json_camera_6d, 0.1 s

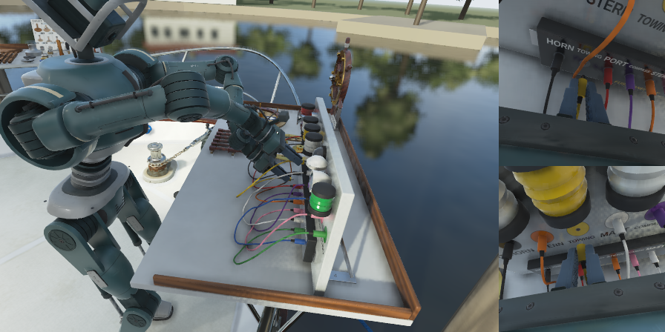R 150 -20 897, 77 59 25, -11 51 -85, 12. L 127 37 1011, 77 61 21, -11 44 -89, 13. Base. Camera 1494, 6 -85 -52
{"right": {"position": [0.150, -0.020, 0.897], "rotation": [0.626, -0.630, -0.458, -0.111, 0.510, -0.853], "gripper": 0.012}, "left": {"position": [0.127, 0.037, 1.011], "rotation": [0.635, -0.662, -0.398, -0.107, 0.435, -0.894], "gripper": 0.013}, "base": [0.000, 0.000, 0.000]}

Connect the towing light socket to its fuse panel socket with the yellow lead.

{"right": {"position": [0.163, -0.020, 0.896], "rotation": [0.625, -0.632, -0.459, -0.110, 0.511, -0.853], "gripper": 0.000}, "left": {"position": [0.142, 0.038, 1.010], "rotation": [0.635, -0.662, -0.398, -0.107, 0.435, -0.894], "gripper": 0.000}, "base": [0.000, 0.000, 0.000]}
